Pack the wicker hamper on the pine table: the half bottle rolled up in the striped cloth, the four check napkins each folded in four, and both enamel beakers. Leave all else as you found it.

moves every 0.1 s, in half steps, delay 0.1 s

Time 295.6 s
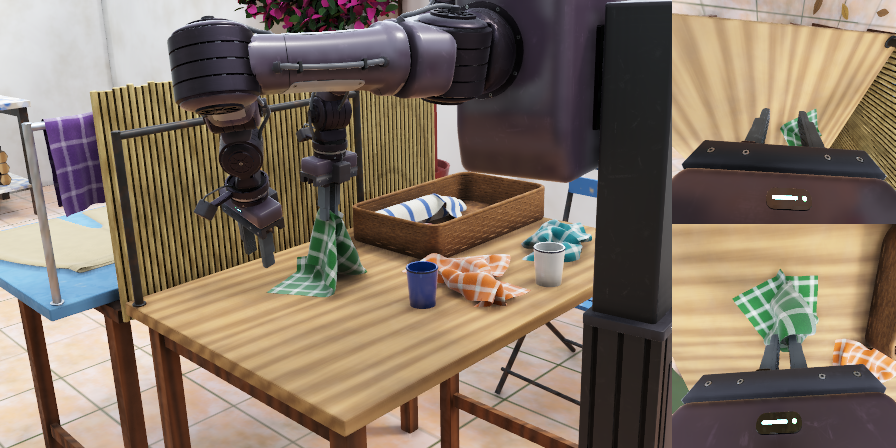C517 R490608617493599508573500568013e558509636 L461605557502593536434474571040e467515461

R522524472502500501500
R520524472503500503500
R519524470
R520524472500500502500
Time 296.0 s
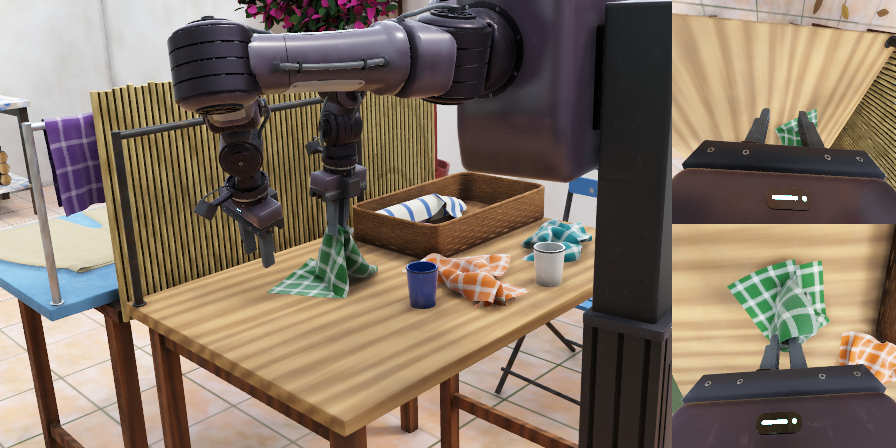C517 R494614611492599510573500568013e558512636 L461605557502593536434474571040e467515461

R520526474502500501500
R519528477502500501500
R515530478
R515532478500500502500
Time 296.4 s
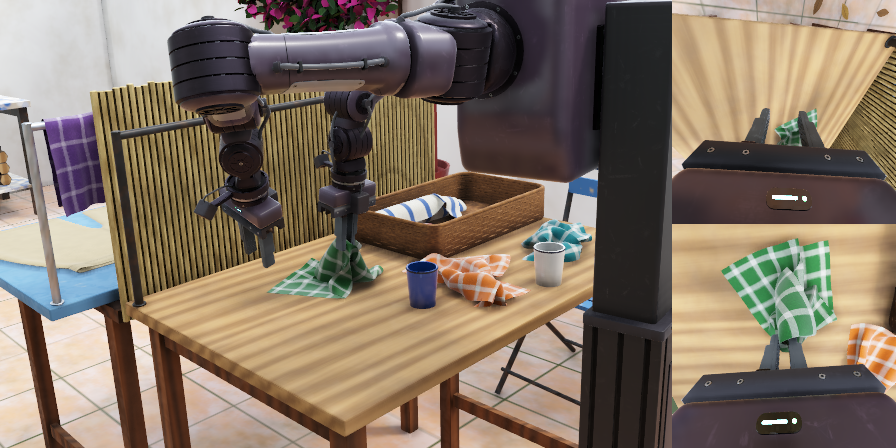C517 R497620605491599511573499568013e557516636 L461605557502593536434474571040e466515461

R515532478
R515532478502500501500
R515532478
R515534478500500502500
